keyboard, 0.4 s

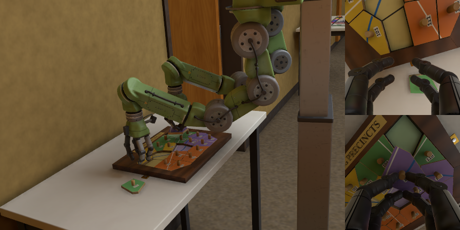R -31 574 1515, -1 100 1, 95 0 33, 7, tips 18 -12 147, 18 11 147, -18 6 146, -18 -6 146. L -175 588 1275, 0 100 2, 64 2 -77, 30, tips 18 23 147, 18 -23 147, -18 -22 147, -18 23 147. Base. Camera 657, -3 32 95, 100 10 0

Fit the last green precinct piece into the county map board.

R> d9 f9 s79 e4 x7 L> a29 f6 s86 e2
